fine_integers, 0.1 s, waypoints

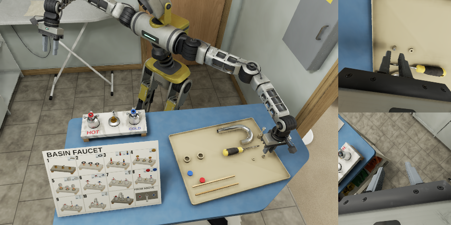R 498 -318 296, 46 12 -88, 24 -97 0, 52. L 129 767 69, 0 0 -100, 78 -63 0, 19. Base. Camera 922 748 1040, -52 -38 -76, -63 77 5
49786,-31846,29644,-29617,-3612,-7551,5160,12927,76747,6940,-28333,-13547,14,1933,0,0,0

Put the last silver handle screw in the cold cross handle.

49791,-31874,29682,-29581,-3740,-7548,5160,12838,76629,3313,-28435,-13411,25,1633,0,-1,2
